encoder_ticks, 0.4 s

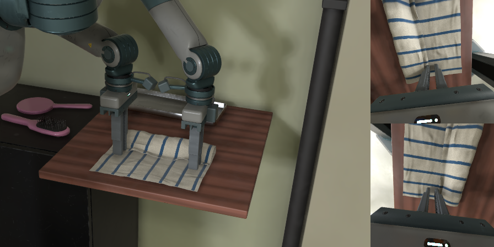R joints 97 -15 136 127 115 52 -30, 402 -392 21, 0 0 -100, 100 4 0, 16. L joints 74 -10 -105 95 -107 80 21, 395 -192 22, 0 0 -100, -100 -4 0, 16. Torso joints 800. Base. Camera -622 -663 641, 86 25 -44, 31 -95 5
3148,1875,3591,3491,3352,2638,1708,16,2886,1931,856,3125,826,2960,2287,16,800,0,0,2048

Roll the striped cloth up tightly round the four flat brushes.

3134,1891,3575,3584,3411,2698,1588,25,2882,1911,855,3204,813,2984,2382,25,799,0,0,2048
